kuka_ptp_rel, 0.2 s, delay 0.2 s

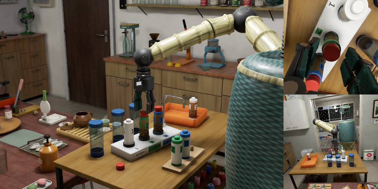R joints 118 26 60 102 113 70 -43, 724 -24 1086, -1 0 -100, 95 30 -1, 53. Torso joints 711. Base. Camera -454 936 1616, 74 -60 -29, -63 -78 -1

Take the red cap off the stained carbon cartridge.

PTP_REL {A1 -0.17, A2 -0.01, A3 -0.08, A4 -0.09, A5 -0.08, A6 -0.09, A7 -0.07}
